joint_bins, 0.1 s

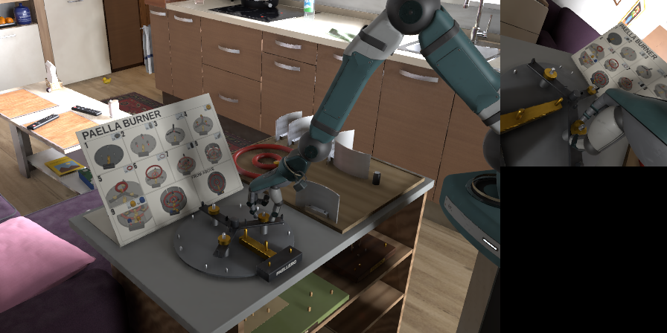R joints 34 37 121 -15 0, 495 -273 63, 0 0 -100, 83 -56 0, 14, tips 16 26 124, 15 67 126, 7 44 69. Torso joints 653. Base. Camera 778 742 751, -21 -86 -46, -97 23 1

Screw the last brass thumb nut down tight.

128 128 128 128 128 54 127 127 128 129 129 128 128 128 128 128 128 128 128
